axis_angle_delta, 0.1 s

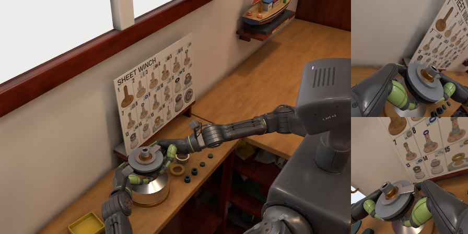R 534 3 104, 13 88 -45, 99 -16 -3, 65, tips 14 7 124, 23 88 125, 6 85 125, -10 40 63, -21 39 56. L 540 49 103, -11 -90 -43, -99 11 3, 66, tips 14 -6 124, 24 -88 125, 6 -86 125, -9 -41 63, -21 -40 56. Base. Camera -53 669 979, 47 -64 -61, -81 -59 0

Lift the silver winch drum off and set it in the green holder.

right position: 0.1 0.6 0.1; rotation: 0.59 -0.48 0.65 0.1; gripper: 5.0; thumb: 0.3 3.0 -0.4; index: -0.1 -1.7 -0.1; middle: 0.0 -1.5 -0.3; ring: 0.0 0.0 -0.2; little: 0.0 0.1 -0.2
left position: -0.2 -0.6 0.1; rotation: -0.59 -0.35 -0.73 0.7; gripper: 5.1; thumb: 0.2 -3.0 -0.4; index: -0.1 1.6 -0.1; middle: 0.0 1.5 -0.3; ring: -0.1 0.0 -0.2; little: 0.0 0.1 -0.1
base: 0.0 0.0 0.0
